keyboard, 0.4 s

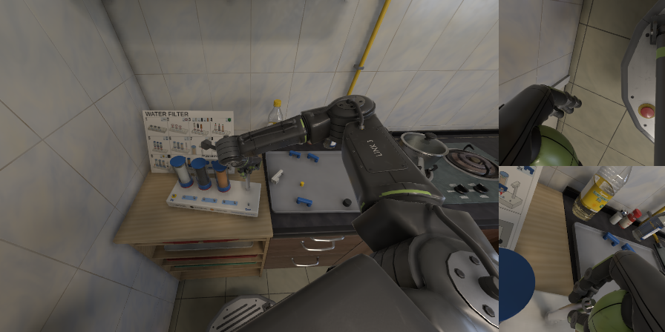R -13 479 437, 1 100 0, 48 -1 88, 11, tips 15 34 124, 24 55 125, 6 65 126, -10 43 56, -22 42 51. L -235 953 -185, 54 61 -59, 69 -71 -10, 96, tips 15 12 123, 21 -106 124, 4 -106 125, -13 -107 122, -28 -104 102. Base. Head -25 45. Camera 1446, 0 71 71, 100 0 0

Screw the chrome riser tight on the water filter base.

R> d2 s2 k1 q41 z12 thumb 0 -5 0 index 0 10 0 middle 0 0 -1 ring 0 -2 8 little 1 -2 6
